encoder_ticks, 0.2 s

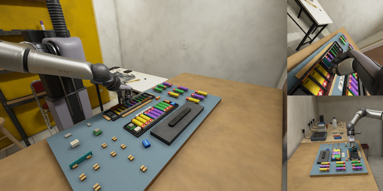R joints 106 45 61 103 -55 -36 -42, 475 -23 55, 2 7 -100, 19 98 7, 0, tips 13 34 104, 20 44 105, 6 44 105, -8 35 47. Torso joints 749. Base. Camera 848 -435 350, -49 75 -44, 85 53 -4
3253,2562,2744,3225,1421,1643,1569,0,13,34,104,20,44,105,6,44,105,-8,35,47,749,0,0,2048

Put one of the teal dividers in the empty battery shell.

3241,2556,2740,3219,1419,1651,1563,0,14,46,99,18,37,102,5,38,102,-8,35,47,749,0,0,2048
